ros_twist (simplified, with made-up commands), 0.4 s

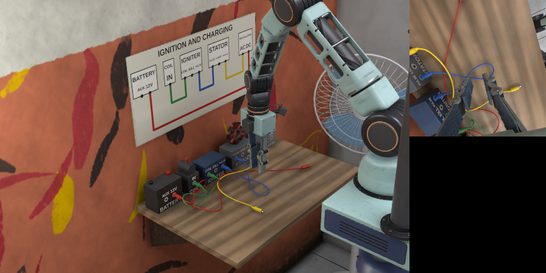R 495 -92 92, 1 0 -100, -99 16 -1, 26. Base. Camera -481 1093 986, 63 -62 -46, -72 -70 -5

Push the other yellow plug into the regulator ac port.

twist: {linear: {x: -0.118, y: 0.148, z: -0.019}, angular: {x: 0.02, y: 0.02, z: -2.04}}
gripper: {position: 0.026}
cmd_vel: {linear: {x: 0.000, y: 0.000}, angular: {z: 0.000}}
